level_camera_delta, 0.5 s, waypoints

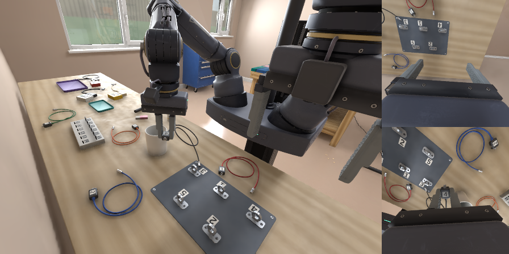R -57 264 405, 0 100 1, -100 0 9, 21. L 149 134 188, 0 100 0, 69 0 -72, 110. Base. Camera 426, 3 51 86, 100 -5 0

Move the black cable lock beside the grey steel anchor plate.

R479609524499512500479 L500500500500500500500 B500500500
